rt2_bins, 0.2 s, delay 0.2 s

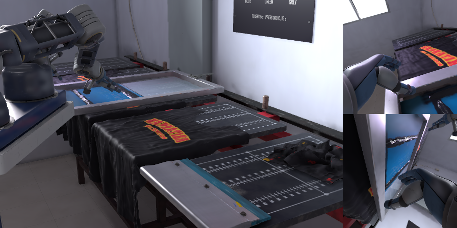R 328 603 981, 69 39 -61, -56 82 -11, 67, tips 12 0 104, 17 79 105, 3 79 105, -10 80 102. L -43 901 974, 33 52 -79, 68 -71 -18, 67, tips 13 0 105, 17 -79 106, 3 -79 105, -10 -80 102. Camera 780 -988 1379, -13 95 -30, 99 13 -3

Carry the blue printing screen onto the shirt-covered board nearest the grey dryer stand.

0 132 131 126 129 132 132 64 128 133 128 128 125 128 128 125 128 128 124 128 130 129 126 128 128 128 58 128 125 128 128 132 128 128 132 127 128 132 128
